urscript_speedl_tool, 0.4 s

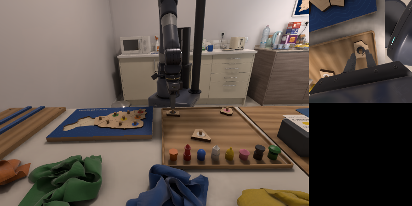R 74 308 680, 0 100 0, -2 0 100, 30. Base. Camera 1170, -2 40 92, 100 4 0

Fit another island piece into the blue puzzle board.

speedl(in_tool([-0.005, 0.002, 0.008, 0.00, 0.00, 0.00]), a=5)
rq_move(185)
set_base([0.000, 0.000, 0.000])
